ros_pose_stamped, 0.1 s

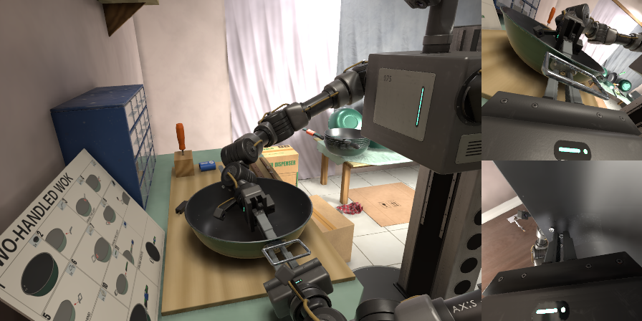R 557 209 75, -17 93 -31, -12 -34 -93, 7. L 552 240 62, 8 -100 -1, -95 -8 29, 14. Base. Camera 701 727 475, -15 -92 -36, -98 18 -5
right_pose: {position: {x: 0.5571, y: 0.2086, z: 0.0753}, orientation: {x: -0.811, y: -0.002, z: 0.106, w: 0.576}}
right_gripper: {position: 0.0074}
left_pose: {position: {x: 0.5518, y: 0.2395, z: 0.0621}, orientation: {x: 0.585, y: -0.402, z: 0.442, w: 0.549}}
left_gripper: {position: 0.0140}
base: {forward: 0.0000, left: 0.0000, turn_left: 0.000}

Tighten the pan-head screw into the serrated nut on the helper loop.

right_pose: {position: {x: 0.5579, y: 0.2091, z: 0.0740}, orientation: {x: -0.812, y: -0.003, z: 0.104, w: 0.575}}
right_gripper: {position: 0.0002}
left_pose: {position: {x: 0.5511, y: 0.2395, z: 0.0626}, orientation: {x: 0.598, y: -0.367, z: 0.388, w: 0.598}}
